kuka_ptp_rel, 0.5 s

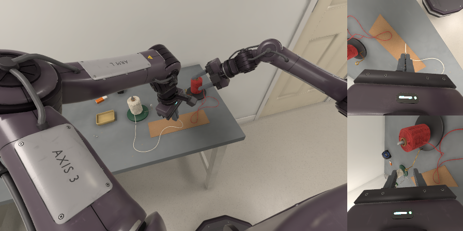R joints 62 27 -54 74 -55 -4 -23, 670 2 953, 39 71 -59, -46 -41 -79, 45. L joints 117 31 -126 97 -56 18 20, 539 135 915, 10 -13 -99, -69 71 -16, 2. Torso joints 684. Base. Camera 123 195 1425, 64 -8 -76, -21 -97 -7

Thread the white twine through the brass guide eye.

R: PTP_REL {A1 -0.11, A2 0.03, A3 -0.02, A4 0.02, A5 0.10, A6 0.01, A7 -0.08}
L: PTP_REL {A1 -1.87, A2 -2.15, A3 -0.11, A4 -6.31, A5 3.95, A6 0.83, A7 -35.19}
L: GRIP(5.1)
SET_torso({t1 1.0})
